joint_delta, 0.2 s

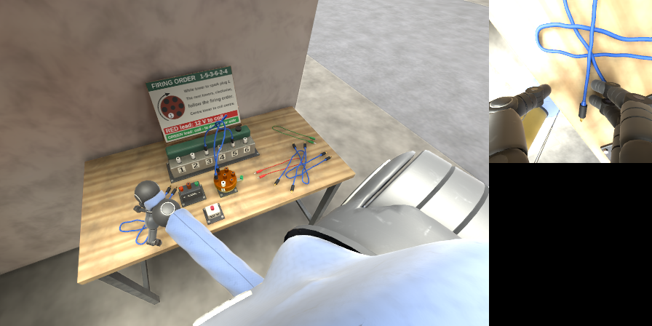R joints 3 -6 -16 107 3 -113 67, 602 -16 30, -5 10 -99, 60 -79 -11, 70, tips 0 -47 175, 15 46 177, -15 46 177. Torso joints 938. Base. Head -38 50. Camera 115 -51 900, 50 -40 -77, -62 -78 0

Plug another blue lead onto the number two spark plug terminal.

R504500499491501493501499t500500500i500500500m500500500 B500500500
